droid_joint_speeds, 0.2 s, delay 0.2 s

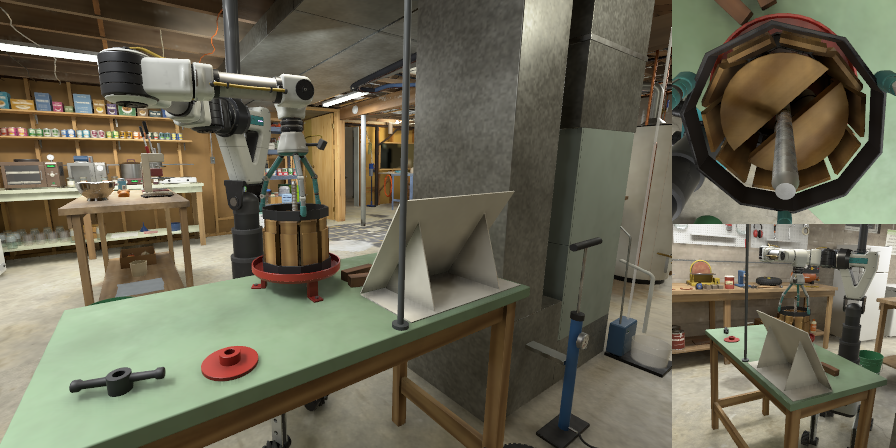R joints 96 70 -94 122 -89 89 -22, 387 -259 226, 1 0 -100, -28 -96 0, 175, tips 0 -93 199, 82 48 199, -81 48 199. Torso joints 383. Base. Camera 865 -1029 342, -41 89 -18, 91 42 -1

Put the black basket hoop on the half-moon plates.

[-0.11, 0.01, -0.04, -0.01, -0.11, -0.10, -0.01, 0.08, 0.000, 0.000, 0.000, 0.000, 0.000, 0.000, 0.000, 0.000, 0.000, 0.000, 0.000, 0.000, 0.00]
